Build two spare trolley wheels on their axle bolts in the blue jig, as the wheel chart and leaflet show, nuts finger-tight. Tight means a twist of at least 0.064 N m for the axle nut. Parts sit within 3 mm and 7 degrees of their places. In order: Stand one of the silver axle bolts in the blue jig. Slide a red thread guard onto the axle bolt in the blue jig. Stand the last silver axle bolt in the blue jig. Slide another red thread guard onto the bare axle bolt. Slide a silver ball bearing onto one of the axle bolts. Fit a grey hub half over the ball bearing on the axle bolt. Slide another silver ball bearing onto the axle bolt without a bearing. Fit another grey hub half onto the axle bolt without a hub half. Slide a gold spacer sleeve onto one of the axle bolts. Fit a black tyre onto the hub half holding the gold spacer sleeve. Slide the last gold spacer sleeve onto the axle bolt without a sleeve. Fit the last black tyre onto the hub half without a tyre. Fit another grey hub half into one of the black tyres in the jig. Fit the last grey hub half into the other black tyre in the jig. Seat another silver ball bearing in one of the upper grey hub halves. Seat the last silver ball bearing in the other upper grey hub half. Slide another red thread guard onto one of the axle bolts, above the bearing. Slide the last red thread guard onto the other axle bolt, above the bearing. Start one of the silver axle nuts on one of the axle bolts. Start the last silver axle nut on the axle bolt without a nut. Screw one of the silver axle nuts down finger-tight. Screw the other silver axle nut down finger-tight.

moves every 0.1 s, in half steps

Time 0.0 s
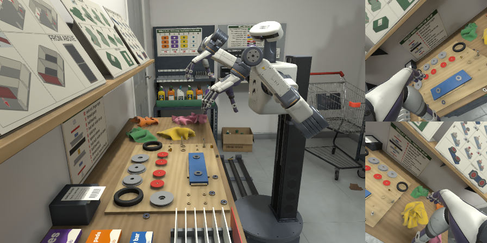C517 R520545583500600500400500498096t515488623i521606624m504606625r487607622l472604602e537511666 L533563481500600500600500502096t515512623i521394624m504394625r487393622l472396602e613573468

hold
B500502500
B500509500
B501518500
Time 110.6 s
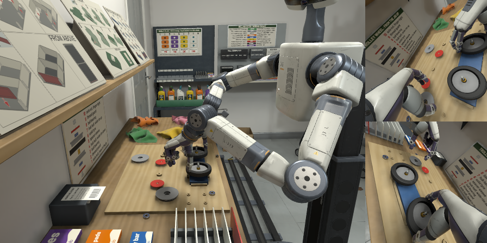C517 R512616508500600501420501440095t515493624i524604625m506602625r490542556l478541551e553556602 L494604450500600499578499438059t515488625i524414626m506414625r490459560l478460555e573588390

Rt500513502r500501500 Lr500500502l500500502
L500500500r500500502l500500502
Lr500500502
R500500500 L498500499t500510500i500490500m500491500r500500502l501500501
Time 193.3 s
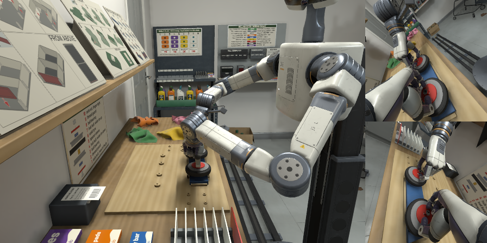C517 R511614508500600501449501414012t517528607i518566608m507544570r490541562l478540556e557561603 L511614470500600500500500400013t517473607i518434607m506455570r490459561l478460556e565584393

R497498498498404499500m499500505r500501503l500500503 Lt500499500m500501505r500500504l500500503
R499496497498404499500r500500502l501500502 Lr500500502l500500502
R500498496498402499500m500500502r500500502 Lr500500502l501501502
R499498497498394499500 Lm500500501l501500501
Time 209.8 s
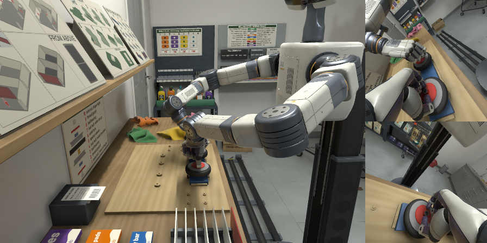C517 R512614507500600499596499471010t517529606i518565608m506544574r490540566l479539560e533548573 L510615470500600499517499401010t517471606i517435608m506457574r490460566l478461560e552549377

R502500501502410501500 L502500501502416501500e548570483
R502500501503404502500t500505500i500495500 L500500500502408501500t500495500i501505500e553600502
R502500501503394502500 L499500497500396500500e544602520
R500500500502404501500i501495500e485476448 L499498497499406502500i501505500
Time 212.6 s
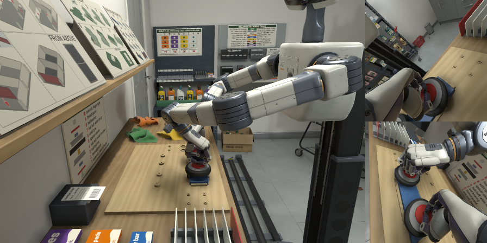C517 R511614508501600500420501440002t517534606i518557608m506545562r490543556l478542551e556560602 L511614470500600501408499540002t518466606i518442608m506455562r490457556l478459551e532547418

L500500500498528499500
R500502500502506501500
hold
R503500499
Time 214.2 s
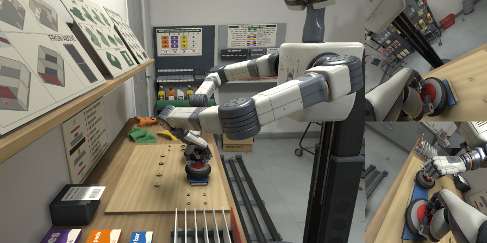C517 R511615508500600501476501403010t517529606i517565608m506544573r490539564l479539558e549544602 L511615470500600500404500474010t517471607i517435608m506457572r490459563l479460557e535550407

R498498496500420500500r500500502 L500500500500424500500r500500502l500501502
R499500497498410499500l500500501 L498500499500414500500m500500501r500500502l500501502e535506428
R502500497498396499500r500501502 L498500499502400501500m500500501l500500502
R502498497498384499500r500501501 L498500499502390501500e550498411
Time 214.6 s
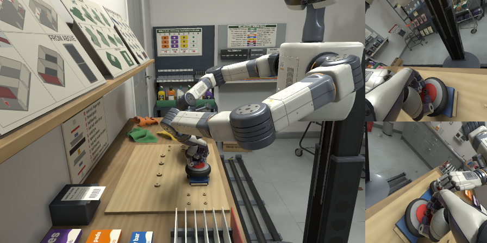C517 R511615507500600500525500403010t517530606i518565608m506544574r490539565l478539560e543546594 L511615470500600499426499432010t517471607i517435608m506457573r490460565l478461559e542552394

R502498497500378500500e446506408 L499500497503384499500
R502498497500386500500 L499500497503392499500
R501498498502396501500 L501500498502400501500
R502502501502404501500e465492420 L502500501502408501500e536496456
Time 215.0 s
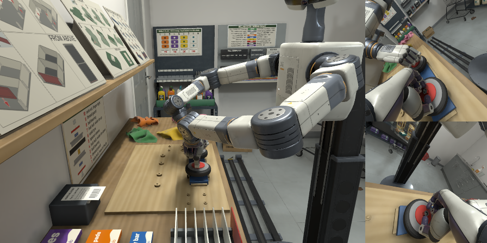C517 R512615506500600499589499454010t517530606i518565608m506544574r490540566l478539560e534547578 L511615470500600499499499400010t517471607i517435608m506457574r490460566l478461560e551550380

R501500503502408501500 L502498501502412501500e540528468
R501500503502408501500 L502500501500412500500e548568483
R502500501503402502500t500505500i500495500 L500500500500408500500t501495500i501505500e554600500
R502500501503392502500 L499500497500396500500e547604519
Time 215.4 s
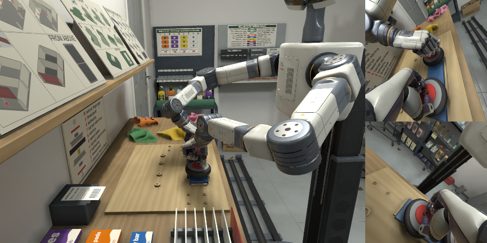C517 R512615507500600499599500515008t517531606i518564608m506544574r490540566l478539560e529545565 L511615470501600500554500416009t517470607i518436608m506457574r490460566l478461560e559560376

R502502501502402501500i500495500 L498500496499404502500t500496500i501505500
R499500502502434501500t500497500i500495500 L498500499499432502500i500505500
R499500502502472501500i500495500 L497500501499470502500t499498500i500505500
R499500502502498501500t501503498i501496498r500500499l501500499 L499502502499496502500t500500498i500502498
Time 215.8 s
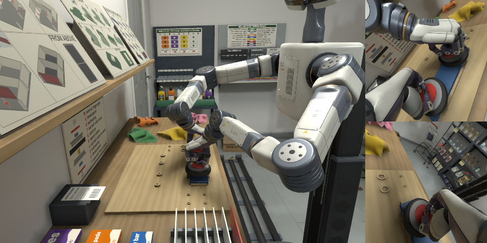C517 R512615507500600499582500558005t517531606i518558608m506544574r490540566l478539560e527543558 L511614470500600501586500449002t517467607i518442609m506457574r490460566l478461560e563571380

R498502499502526501500t501510495i502492494m500500497r500500497l501500497 L500502500498526499500t501494495i501507495m500500498r500500498l500500498
R498502499500564500500t502515492i503488491e506512525 L500502500498562499500t502488493i502511492m500500497r500500497l501500497
R497500501500592500500t501513494m500500497r500500497l501500497 L500500500500590500500t502486493i503512492m500500497r500500497e480438476
R496500502500600500500t501514494i503486492m500500497r500500497l501500497 L501500503500596500500t501485493i503515492m500500497r500500497l501499497e465420481
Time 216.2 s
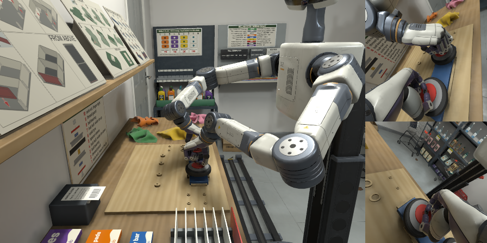C517 R512615507500600500596500528002t518534605i518557607m507544571r490540563l479539557e528545562 L511615470500600500565500424002t519466606i518442607m506457571r490460563l479461557e562565377

R497500501500598500500t501514493m500500497 L499500502500594500500m500500497r500500497e455422496
R497500501498596499500m500500497r500500497l500500498 L500500500500592500500m500500497r500500497l500500498
R497502501498596499500i503485491m500500497l500500498e528508576 L500502500501594498500m500500497r500500497l500500498
R499502502499600502500m500500497r500501497l500501498 L502502501501598498500
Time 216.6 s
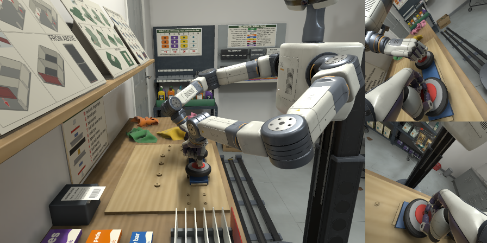C517 R511615507500600500593500464002t517534606i519558608m507544567r490540560l479539554e533547574 L511614470499600499509499400001t519466606i519442608m507457567r490460560l479460554e554554378

R499502502499608502500 L502502501501604498500m500500497r500499497l500499498
R498502503499616502500m500500497r500501498l500501499e551498597 L502502501500612500500
R497502505500620500500 L502502501500618500500
R500502504500618500500 L502502501498614499500m500499498r499499499l500499499e442488591
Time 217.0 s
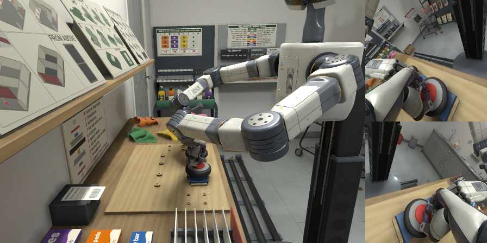C517 R511615507500600501545501411002t517534606i519557608m507544563r490541557l479540552e541546591 L511614470499600501441500419001t519466606i519442608m507457565r490459557l478459552e545555391

R500502504499606502500m500501499r500501499l500501499 L503502499498602499500
R502502504499592502500 L501502498498588499500
R502504504499582502500 L501502498498582499500i503515490m500499499r500498499
R503504502497580501500r499501499l500501499e535524531 L500502500497578501500
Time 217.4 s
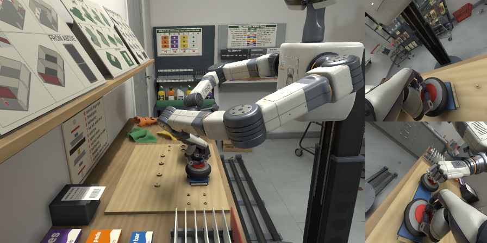C517 R510615507500600501482501402002t517534606i519557608m507545562r490542556l478541551e548543601 L511614470500600501405500468002t519466606i519442608m507455563r490458556l478458551e537553405

R504504500499580502500e541564521 L500502500497578501500
R505504503500584500500e548596510 L500502500497582501500e477474556
R503504502502596501500e547614489 L501502498499594502500e474458554
R502502504500604500500t502510495i501489494 L501502498500598500500t500490495i502511494
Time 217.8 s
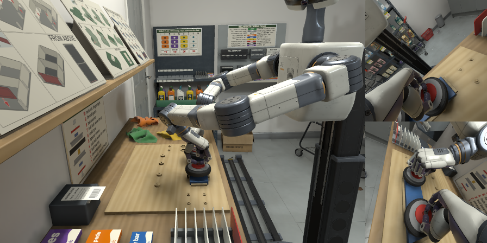C517 R511615508501600500434501425002t517534606i519558608m507545562r490542556l478542550e555557603 L511615470499600500403499523002t519466606i518442608m507455562r490457556l478458551e533549416

R501502503499580502500t500503499i500497499 L501502498498572499500t500497499i501503499
R499502502501538503500t500499500i501501500 L500502500498534499500t500501500i500499500
R500502500502504501500t500496500i501503500 L498502499500502500500t500504501i499496500
R501500498502480501500t500494501i500506500m500500501r500500501l500500501 L497502501500480500500t500506501i499493499m500500501
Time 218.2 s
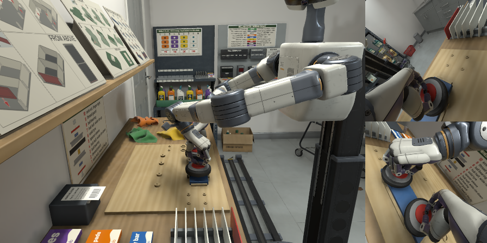C517 R511615508500600499412500453003t517533606i519559608m507545562r490542556l478542550e558566600 L512615470500600500415500553004t519467607i518441608m507455562r490457556l478458551e531546420

R501502498502442501500t500494501i499507500m500499505r500498503l500499501 L500500500500444500500t499506500i499493500m500501505r500500503l500502504e505506477
R500500496502410501500t501499500i499504499m500498507r500498506l500499504e480428525 L501500503500414500500t499501499i499497500m500501506r500502506l500501504
R498500499500402500500m500498507r500499504l501498506e463400517 L500500500500404500500i500499500m500500506r500504505l501503504
R497498498498408499500m500500506l501499503e457404502 L497500501500410500500i500501500m500500506r500502505l501502503
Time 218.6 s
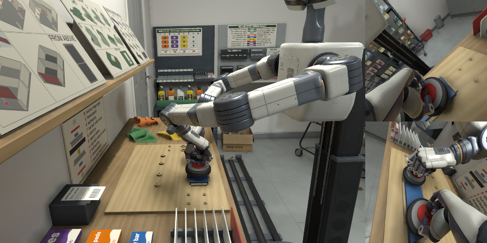C517 R511615508500600501444501417010t517529606i518565607m507543569r490540561l478541555e554555603 L511615470500600500400500508011t518472606i517435608m506456568r490459561l478460555e533548414

R496498500498416499500m500501504r500500502l500500502e463430491 L498500499502418501500m500501505r500501505l501501503
R497498498498418499500m500501503l500500502 L498500499502420501500m500501504r500499503
R498498499498416499500r500500502 L500500500503420499500r500500502
R500498496498412499500r500500502 L500500500503416499500l500500501
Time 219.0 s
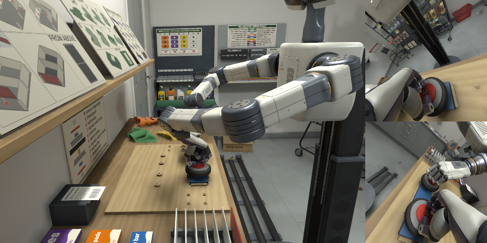C517 R511615508500600501496501400010t518529606i518565607m507544574r490540563l478540558e548546600 L511615470500600499410499456010t518471606i517435608m507457574r490460565l479461558e537551402

R500498496498400499500r500500502l501500501 L498500499502404501500e540506419
R502500497500388500500r500500502 L498500499500392500500
R502500497500380500500r500500502e446506413 L498500499500386500500
R502500497500382500500l500499501 L499500497503388499500
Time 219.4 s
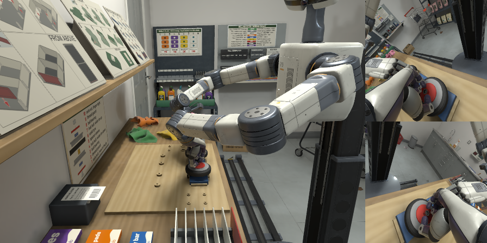C517 R511615507500600500562500421010t518529606i518565607m507544574r490540565l479540558e540549588 L511615470500600499458499409010t518471606i517435608m507457574r490460566l478462559e546551387

R501500498500392500500 L499500497503396502500
R503500499503400499500e461492415 L501500498502404501500
R502500501502406501500 L502498501502412501500e536508464
R501500503502408501500 L501498503502412501500e542546477
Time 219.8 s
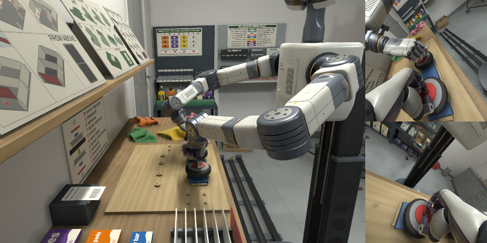C517 R512615507500600499597500477010t518529606i518565607m507544574r490540566l478539559e532548572 L511615470500600499522499402010t518471606i517435608m507457574r490460566l479462559e553550377

R501500503502406501500t500505500i500496500 L502500501502410501500t500495500i501505499e552586492
R502500501503398502500 L501500498500400500500e552604511
R502500501503394502500i500496500e481470439 L498500496500396500500i501505500
R502500501502420501500t500497500i501496500e485466456 L497500498499420502500t500498500i500505500
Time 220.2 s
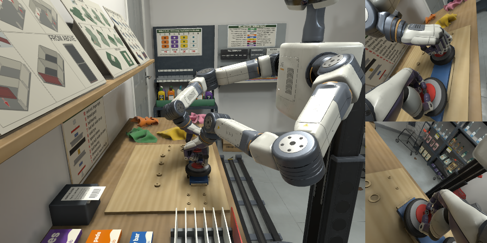C517 R512615507500600499594500533005t518533606i518562607m507544574r490540566l478539559e528545560 L511615470501600500569500428004t518467606i518440607m507457574r490460566l479461559e562567377

R501500503502456501500i501496500 L498500499499456502500t500502500i499500500
R499502502502490501500i500496500 L500500500499488502500t501497497i501504497m500500499r500500499l500499499
R497502501502512501500i500496500e498494499 L500502500500512500500t501490494i502509494m500500497r500500497l501499498
R498500499500550500500i500496500 L500502500498548499500t502486493i503513492l501499497
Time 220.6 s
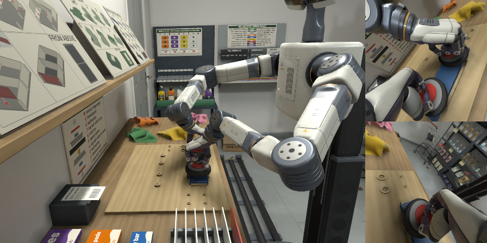C517 R512615507500600500583500556006t518530606i518557608m507544574r490540566l478539559e527542557 L511615470500600501585501447002t518466605i519442607m507457573r490460565l479461558e563569379

R497500498500582500500t500506498i501496498m500500499r500500499l501500499 L500502500498580499500t501488494m500500497r500500497
R498502499498602499500t501512495i502492494m500500497r500500497l501500497e513516555 L499502502500598500500t501486493i503514493m500500497r500500497l500500498
R497502501500602500500t502516492i503488491 L499502502500600500500m500500497r500500497l500500498
R496500502500604500500t502513493m500500497r500500497l501500497e527522578 L499502502500600500500m500500497r500500497l500499498
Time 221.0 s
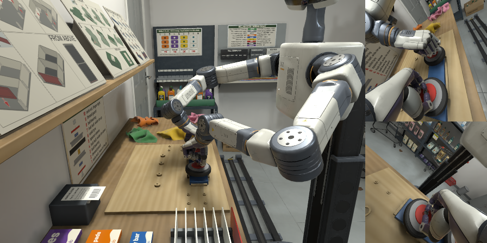C517 R512615507500600500600500500002t518533606i519557608m507544572r490540564l479539557e529544566 L511615470500600499543500410002t518466606i518442607m507457569r490460561l479460555e559560376

R497500501500604500500t501514493i503484490m500500497r500500497 L500502500500600500500i503514492m500500497r500499497l501499498e465492530
R496500502497606501500m500500497l501501498 L501502503501604498500
R496502502499610502500m500500497r500500497l500500498e545504595 L502502501501610498500m500500497r500499498l500499498
R498502503499618502500 L502502501501616498500
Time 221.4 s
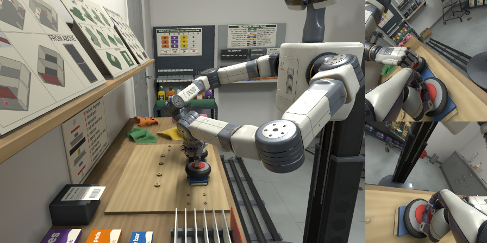C517 R511615507500600500582500443002t518534606i519557608m507544568r490540561l479540555e536547582 L511615470499600499486499401002t518466606i518442607m507456566r490459558l479459553e552559384

R497502505500620500500m500500497r500501497l500500498e555488595 L502502501501618498500
R499502506497618501500 L502502501498616499500m500499498r499499499l500500499
R500502504499604502500m500500497r500501498l500501498 L502502501498602499500e449482584
R502502504499590502500 L502502501498590499500e455474573
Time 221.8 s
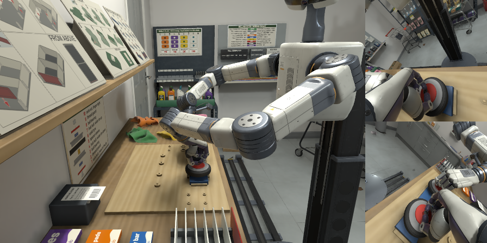C517 R511615507500600500510500401002t518534606i519557608m507544565r490541558l479540552e545544598 L511615470499600500418499443002t518466606i518442607m507456563r490458557l478459551e541558399

R502502504500580500500e526486535 L503502499498580499500m500499500r500499499
R503502502500578500500m500501499r500501499l500501499e532520529 L501502498498578499500
R503502502500578500500e540560522 L501502498498576499500
R505502503501582503500e547590512 L502502501498580499500e475474555
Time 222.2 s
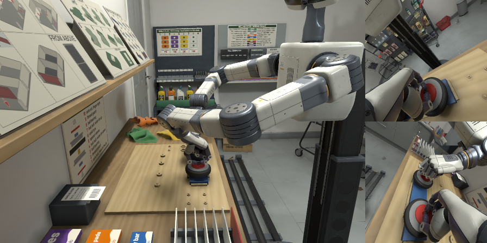C517 R511615507501600500459500409002t518534606i519557608m507545563r490542556l478541551e551547603 L511615470500600500400500492002t518466606i518442608m507455563r490457556l478459551e535554410

R504504505502594501500r499502499l500501500e545606495 L502502501500592500500e473454556
R502502504501604503500 L501502498500598500500
R501502503501578503500 L501502498498572499500
R502500501501540503500 L500502500498536499500
